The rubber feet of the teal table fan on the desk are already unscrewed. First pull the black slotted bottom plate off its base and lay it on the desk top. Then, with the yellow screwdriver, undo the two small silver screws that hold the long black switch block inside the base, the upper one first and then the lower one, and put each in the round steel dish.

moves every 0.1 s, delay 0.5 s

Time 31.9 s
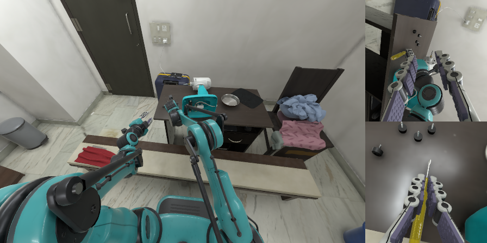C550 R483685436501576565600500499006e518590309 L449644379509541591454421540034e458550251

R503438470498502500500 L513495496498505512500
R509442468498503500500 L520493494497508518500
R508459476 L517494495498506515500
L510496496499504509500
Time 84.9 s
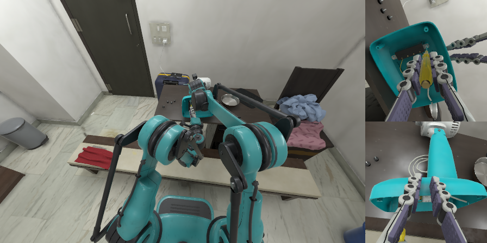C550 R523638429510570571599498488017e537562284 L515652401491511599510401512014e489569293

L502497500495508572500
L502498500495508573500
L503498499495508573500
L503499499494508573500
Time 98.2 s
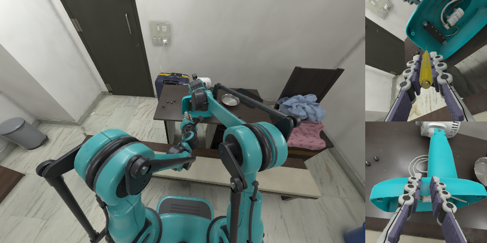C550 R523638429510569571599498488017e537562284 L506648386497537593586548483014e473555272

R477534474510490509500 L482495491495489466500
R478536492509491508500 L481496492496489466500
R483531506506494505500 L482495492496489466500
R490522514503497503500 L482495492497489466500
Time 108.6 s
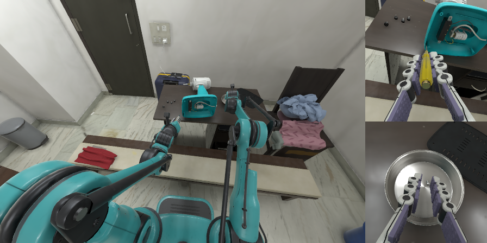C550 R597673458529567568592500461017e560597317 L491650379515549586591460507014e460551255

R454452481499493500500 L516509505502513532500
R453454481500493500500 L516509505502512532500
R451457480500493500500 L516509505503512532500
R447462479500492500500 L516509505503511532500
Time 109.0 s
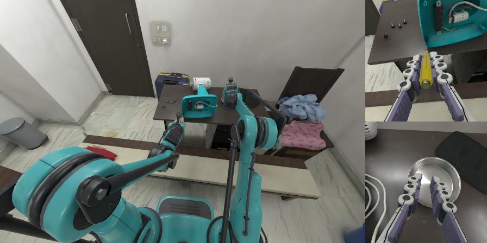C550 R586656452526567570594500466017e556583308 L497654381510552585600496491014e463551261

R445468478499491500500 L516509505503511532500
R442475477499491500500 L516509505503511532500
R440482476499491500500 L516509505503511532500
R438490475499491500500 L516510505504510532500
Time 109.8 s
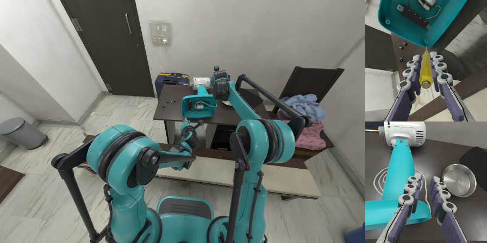C550 R552631439513569572598499482017e546565290 L507661385495549587570564469014e475556275

R473521493 L517510506505507533500
R488521498 L517511509506506533500
R495515500500499501500 L516513512507506532500
R498507499 L510514517507504525500
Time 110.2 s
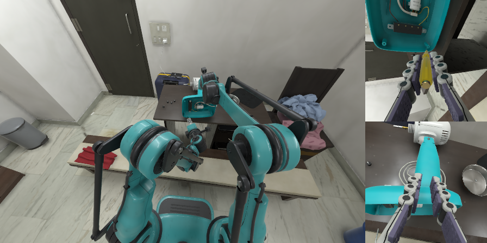C550 R530631430505569572600498494017e541560282 L514665387487540591533588466014e487564285

L504514521506503517500
L499512520504501509500
L497509517
L497505510501500502500
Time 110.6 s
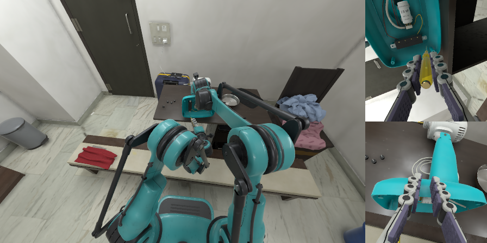C550 R523637428503570572600498498017e539561282 L519668390482529594500595470014e495570290

R500500499
hold
hold
L500499502
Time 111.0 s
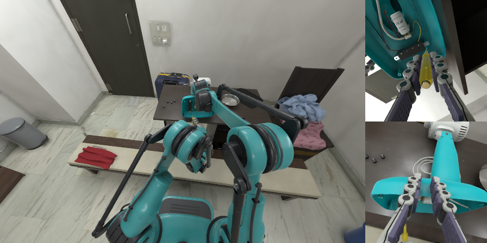C550 R523638428502569572600499498017e539561283 L520674397480520596480595476014e502582300

L500499505
L500499507
L500499506
L499498504
L499498503
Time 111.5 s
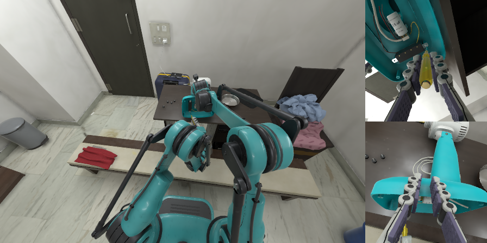C550 R523638428502569572600499498017e539561283 L520674398480519596479595477014e502583301

hold
hold
L499499501
L499499499
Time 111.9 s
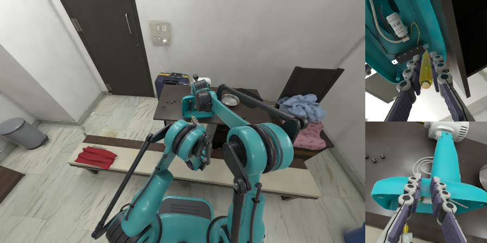C550 R523638428502569572600499498017e539561283 L520675400479519596479595477014e502583301

hold
L499498501501500496500
L499498501504496480500
L499497502508492461500
L499497502512489446500
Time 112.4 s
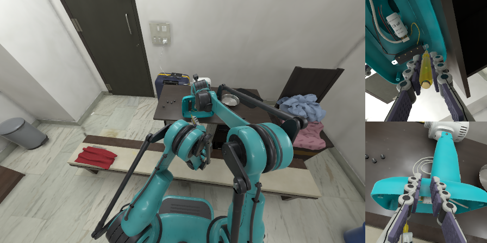C550 R523638429502569572600499498017e539561283 L520674401479519596479595476014e502583302

L499497501513488440500
L499497501514488438500
L498497501514488437500
L498497501513488437500
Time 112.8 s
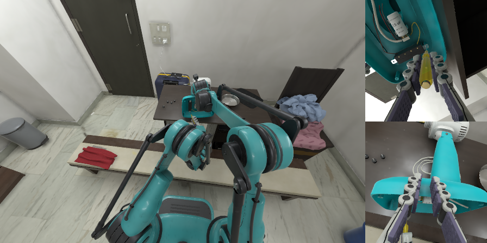C550 R523638428502569572600499498017e539561283 L520674400480519596491597478014e501583301

L498497501513488436500
L498498501513487436500
L498498501513487436500
L498499501513488436500
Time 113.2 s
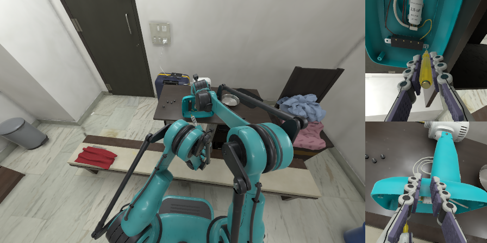C550 R523638428502569572600499498017e539561283 L520674400480519596555583495014e501583301

L497499501513488436500
L498499501513488436500
L498500501513488436500
L498500501513488436500
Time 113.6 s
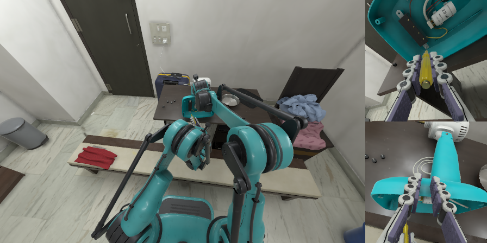C550 R523638428502569572600499498017e539561283 L519674400480519596595526515014e501583301

L498500501513488437500
L498500501513488437500
L499500501512489440500
L499500501509492456500
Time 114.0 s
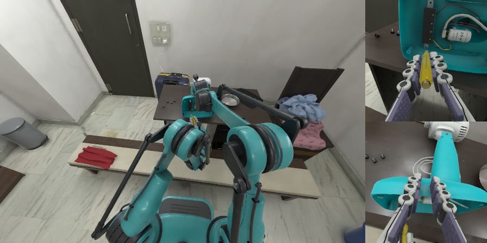C550 R523638429502569572600499498017e539561283 L519674400479519596585455527014e501583302

L499500502505496475500
hold
hold
hold
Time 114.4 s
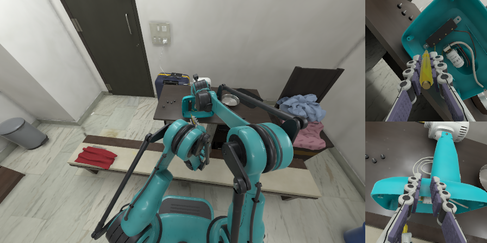C550 R523638429502569572600499498017e539561283 L518674400479518596530408524014e501583302

L500499502500500499500
hold
hold
hold
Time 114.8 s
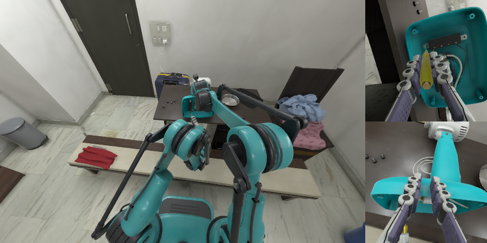C550 R523638429502569572600499498017e539561283 L518674400480518596501402519014e501583302

hold
hold
hold
L499499501
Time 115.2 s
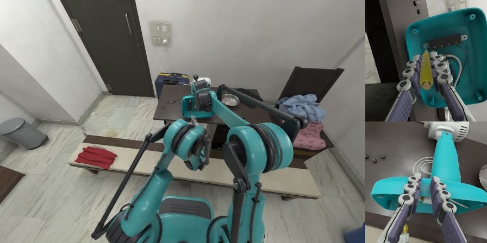C550 R523638429502569572600499498017e539561283 L518674400480519596500402519014e501583302

L499499500
L500500498499501503500
L500499498495504522500
L500499498491508543500
L500497498488512560500
L500497499486513567500
L500497499486514569500
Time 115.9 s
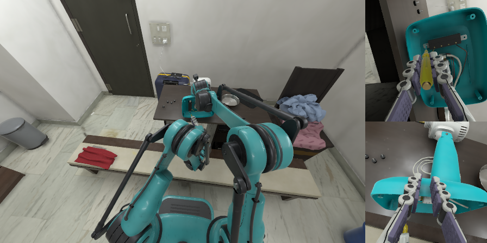C550 R523638429502569572600499498017e539561283 L518674400480518596501402519014e501583302

L500498500486514570500
L500498500486514570500
L500498500486514571500
L500498499486514571500
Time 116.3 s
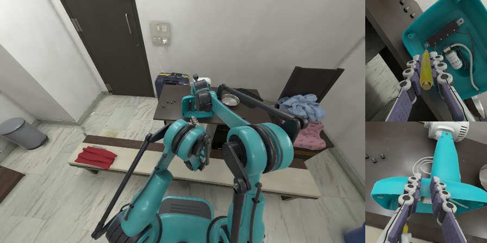C550 R523638428502569572600499498017e539561283 L519674400480519596556422527014e501583301

L500499499486514571500
L501499499486514570500
L501499500486513570500
L501499500486513570500
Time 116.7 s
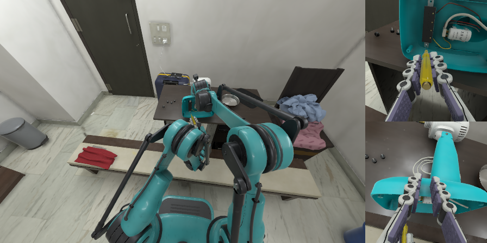C550 R523638428502569572600499498017e539561283 L519674400480519596597491522014e501583301

L500499499486514571500
L500499499486514571500
L500499499486513567500
L500499501490509548500
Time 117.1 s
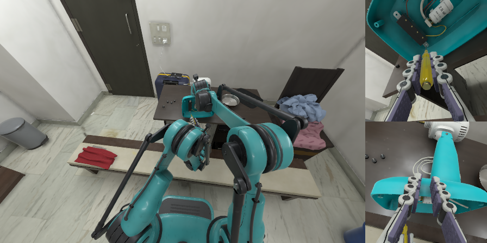C550 R523638428502569572600499498017e539561283 L519674400480519596575567502014e501583301

L499499502495505523500
L499499502503498488500
L499498501509492459500
L499498501512488440500
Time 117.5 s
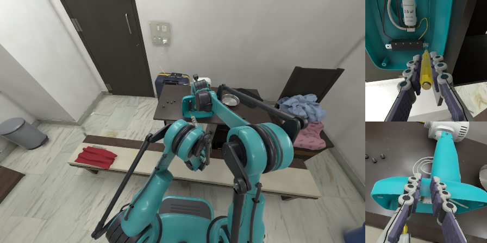C550 R523638428502569572600499498017e539561283 L519674400480519596513598484014e501583301

L499498501514487432500
L499498501515486430500
L499498501515486429500
L499498501514486428500
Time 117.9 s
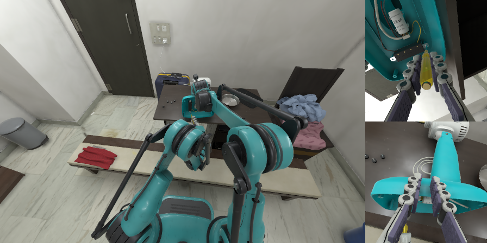C550 R523638428502569572600499498017e539561283 L519674400480519596493598479014e501583302

L498498501515486428500
L498499501515486428500
L498499501515486428500
L498499501515486428500
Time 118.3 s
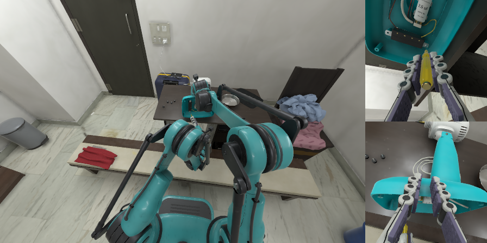C550 R523638428502569572600499498017e539561283 L519674400480519596563578498014e501583302

L498499501514486428500
L499500501514486428500
L499500501515486428500
L499500501515486428500
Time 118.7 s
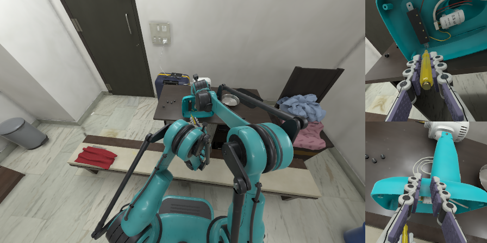C550 R523638428502569572600499498017e539561283 L519674400479518596598508519014e501583302

L499500501514487431500
L499499499510491450500
L500499498505496475500
L500498498498503510500
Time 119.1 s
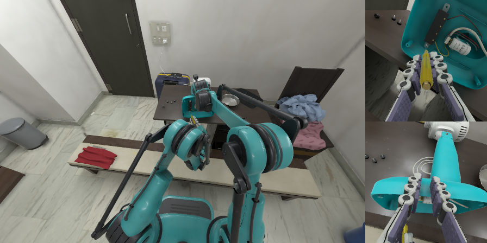C550 R523638429502569572600499498017e539561283 L518674400479519596568433528014e501583302

L500498498492508540500
L500498498488511559500
L500498499487513567500
L500497500486514569500
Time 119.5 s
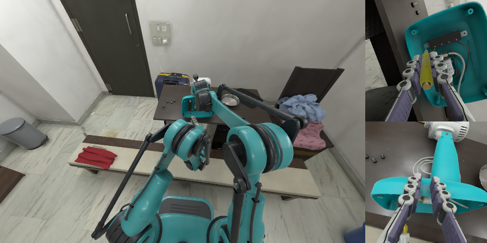C550 R523638428502569572600499498017e539561283 L518674400479519596507402521014e501583302

L500497500486514570500
L500498500486514570500
L500498499486514570500
L500498499486514570500
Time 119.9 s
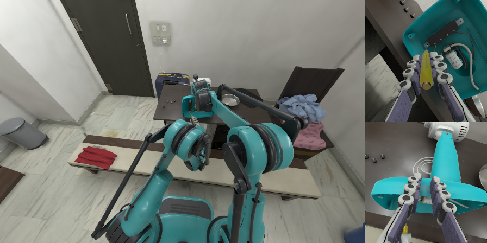C550 R523638428502569572600499498017e539561283 L518674399480519596548416527014e501583301

L501498499486514571500
L501499500486514571500
L501499500486513571500
L500499499486513570500
